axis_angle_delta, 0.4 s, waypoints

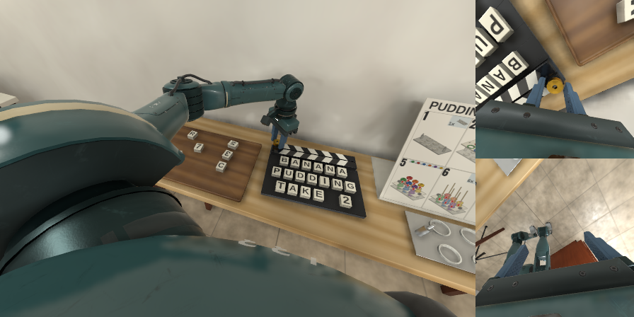R 307 -300 246, 0 1 -100, 0 -100 -1, 110. L 556 313 44, 0 1 -100, 33 94 1, 37. Base. Head 45 47. Camera 86 56 509, 48 48 -73, 70 -71 0

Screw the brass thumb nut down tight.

left position: -0.1 0.1 0.0; rotation: 0.06 0.06 1.00 5.6
base: 0.0 0.0 0.0
